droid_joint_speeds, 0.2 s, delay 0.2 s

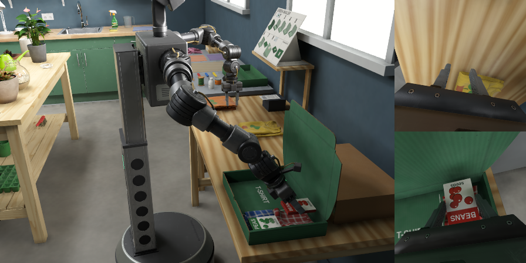R joints 92 103 -127 87 -18 6 -97, 354 -749 905, 61 -8 -79, -11 -99 1, 68. L joints 91 34 -108 110 -66 -2 69, 474 199 931, -2 -14 -99, 99 -11 0, 44. Torso joints 799. Base. Camera -238 -1686 1658, 23 88 -41, 96 -27 -2

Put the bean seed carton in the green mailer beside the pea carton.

[-0.01, -0.06, -0.17, -0.02, 0.18, -0.01, 0.06, 0.42, 0.00, 0.00, 0.00, 0.00, 0.00, 0.00, 0.00, 0.60, 0.000, 0.000, 0.000, 0.00]
